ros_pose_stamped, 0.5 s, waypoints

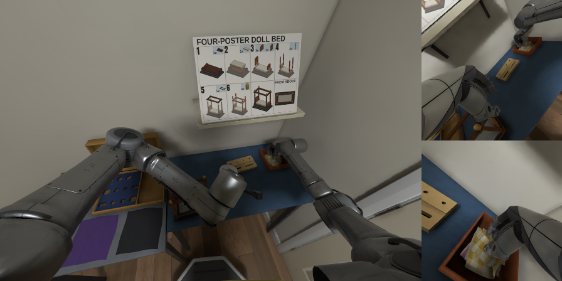R 707 -453 38, 0 -2 -100, 99 17 0, 23, tips 15 31 134, 25 70 135, 7 70 135, -11 43 71. L 415 -104 233, 0 0 -100, -98 20 0, 32, tips 15 -27 134, 25 -75 135, 7 -75 135, -11 -43 72. Base. Head -4 45. Camera 137 -8 783, 70 -5 -71, -7 -100 0
right_pose: {position: {x: 0.7075, y: -0.4532, z: 0.0384}, orientation: {x: 0.645, y: 0.764, z: -0.007, w: 0.009}}
right_gripper: {position: 0.0226}
right_thumb: {thumb_x: 0.0154, thumb_y: 0.0313, thumb_z: 0.1341}
right_index: {index_x: 0.0255, index_y: 0.0701, index_z: 0.1353}
right_middle: {middle_x: 0.0068, middle_y: 0.0700, middle_z: 0.1353}
right_ring: {ring_x: -0.0108, ring_y: 0.0433, ring_z: 0.0711}
left_pose: {position: {x: 0.4147, y: -0.1038, z: 0.2326}, orientation: {x: 0.634, y: -0.773, z: 0.001, w: 0.000}}
left_gripper: {position: 0.0322}
left_thumb: {thumb_x: 0.0146, thumb_y: -0.0268, thumb_z: 0.1342}
left_index: {index_x: 0.0254, index_y: -0.0751, index_z: 0.1353}
left_middle: {middle_x: 0.0068, middle_y: -0.0753, middle_z: 0.1352}
left_ring: {ring_x: -0.0107, ring_y: -0.0435, ring_z: 0.0715}
base: {forward: 0.0000, left: 0.0000, turn_left: 0.000}
head: {pan: -0.069, tilt: 0.785}

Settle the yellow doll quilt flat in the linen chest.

right_pose: {position: {x: 0.7079, y: -0.4533, z: 0.0292}, orientation: {x: 0.645, y: 0.764, z: -0.007, w: 0.009}}
right_gripper: {position: 0.0203}
right_thumb: {thumb_x: 0.0159, thumb_y: 0.0321, thumb_z: 0.1337}
right_index: {index_x: 0.0255, index_y: 0.0688, index_z: 0.1363}
right_middle: {middle_x: 0.0069, middle_y: 0.0679, middle_z: 0.1351}
right_ring: {ring_x: -0.0108, ring_y: 0.0433, ring_z: 0.0721}
left_pose: {position: {x: 0.4147, y: -0.1038, z: 0.2323}, orientation: {x: 0.634, y: -0.773, z: 0.001, w: 0.000}}
left_gripper: {position: 0.0323}
left_thumb: {thumb_x: 0.0150, thumb_y: -0.0269, thumb_z: 0.1343}
left_index: {index_x: 0.0253, index_y: -0.0745, index_z: 0.1354}
left_middle: {middle_x: 0.0069, middle_y: -0.0746, middle_z: 0.1354}
left_ring: {ring_x: -0.0107, ring_y: -0.0432, ring_z: 0.0712}
